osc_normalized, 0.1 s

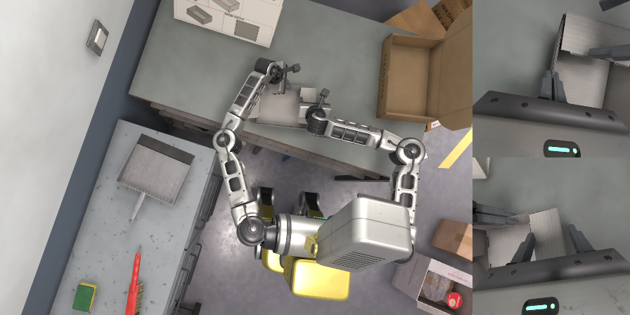R 536 33 88, 59 -4 -80, 2 -100 7, 66. L 595 122 54, 2 -53 -85, -100 -1 -2, 2. Base. Camera 197 297 1256, 7 0 -100, 11 -99 1

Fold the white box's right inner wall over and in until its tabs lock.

[0.003, -0.002, -0.035, -0.003, -0.001, -0.003, -0.03, 0.000, 0.000, 0.000, 0.000, 0.000, 0.000, 1.00, 0.000, 0.000, 0.000]
